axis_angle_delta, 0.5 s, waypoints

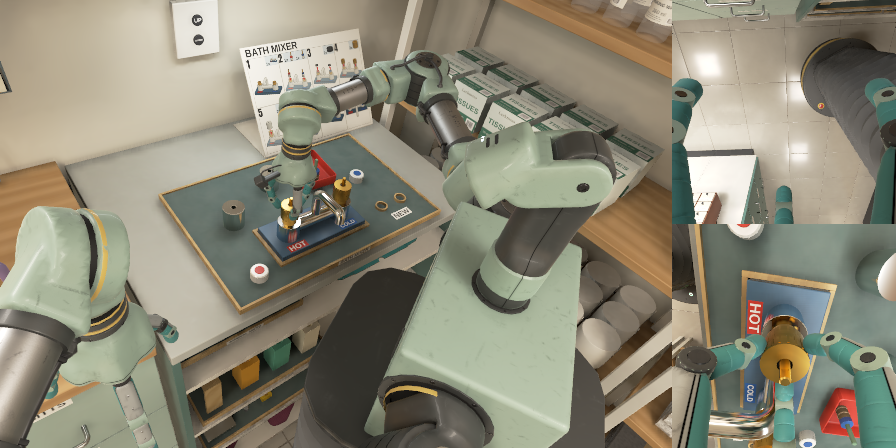R 434 -282 125, 0 0 -100, 65 -76 0, 38, tips 0 -26 148, 24 14 147, -24 14 147. L 379 247 271, 0 0 -100, 0 -100 0, 142, tips 0 82 147, 71 -41 147, -71 -41 147. Base. Camera 115 401 818, 21 -69 -69, -90 -42 14

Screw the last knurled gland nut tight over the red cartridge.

right position: 0.0 0.0 -0.1; rotation: 0.00 0.00 -1.00 60.0; gripper: 2.1; thumb: 0.0 1.5 -0.8; index: -1.9 -1.0 -1.0; middle: 1.9 -1.2 -1.1
left position: 0.0 0.0 0.0
base: 0.0 0.0 0.0
